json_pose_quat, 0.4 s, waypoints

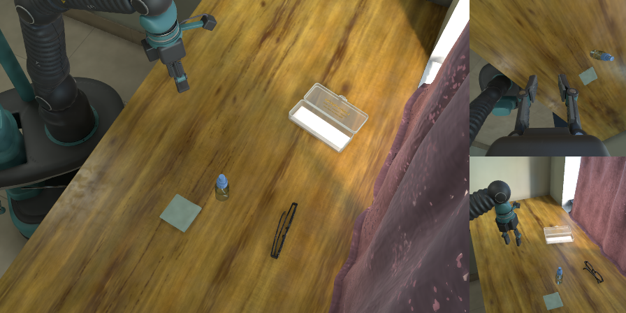R 370 -353 205, 10 -7 -99, 10 -99 9, 39. Camera 251 -1048 1098, 17 46 -87, 95 -32 1
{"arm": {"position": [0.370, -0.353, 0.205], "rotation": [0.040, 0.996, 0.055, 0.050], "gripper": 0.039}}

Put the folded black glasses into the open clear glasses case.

{"arm": {"position": [0.371, -0.480, 0.189], "rotation": [0.152, 0.952, 0.196, 0.179], "gripper": 0.025}}
